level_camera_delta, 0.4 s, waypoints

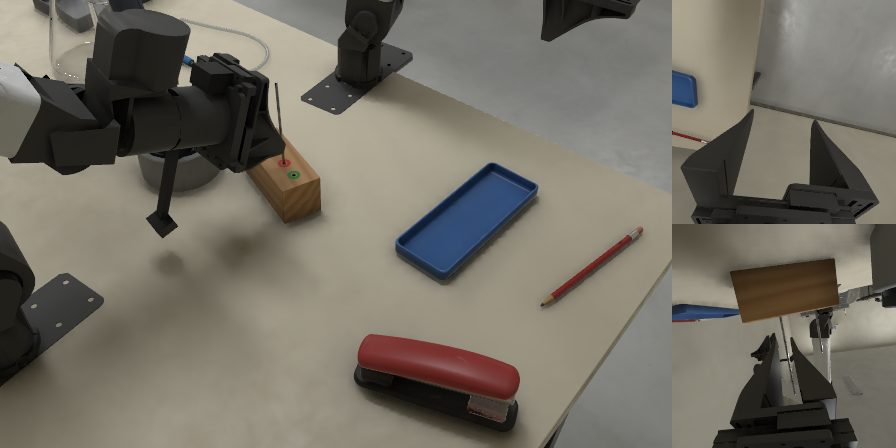R -73 468 604, 67 36 65, -69 0 72, 18. L 282 427 807, 2 100 2, 60 -3 80, 75. Camera 555, 0 70 72, 100 0 0

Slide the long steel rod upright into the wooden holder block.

R473460471505501494500 L500500500
